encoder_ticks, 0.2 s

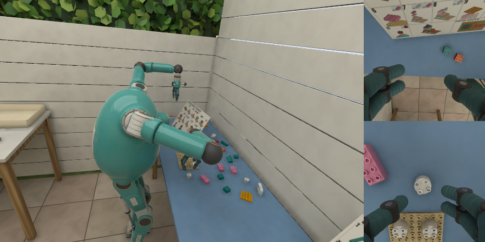R joints 76 51 -85 123 72 -76 -88, 323 -115 81, 0 2 -100, -100 4 1, 42, tips 0 -30 146, 12 29 147, -12 29 147. L joints 81 110 -66 109 -70 92 -70, 338 467 334, 0 0 -100, 0 -100 0, 50, tips 0 34 146, 12 -33 147, -12 -33 147. Torso joints 486. Base. Camera -15 -989 827, 25 87 -42, 97 -24 9
2915,2628,1080,3447,2872,1186,1046,42,0,-30,146,12,29,147,-12,29,147,2967,3299,1300,3287,1250,3094,1251,50,0,34,146,12,-33,147,-12,-33,147,486,0,0,2048

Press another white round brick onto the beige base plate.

2904,2620,1069,3437,2853,1191,1047,41,0,-30,146,12,29,147,-12,29,147,2967,3299,1300,3288,1250,3095,1252,51,0,34,146,12,-33,147,-12,-33,147,486,0,0,2048
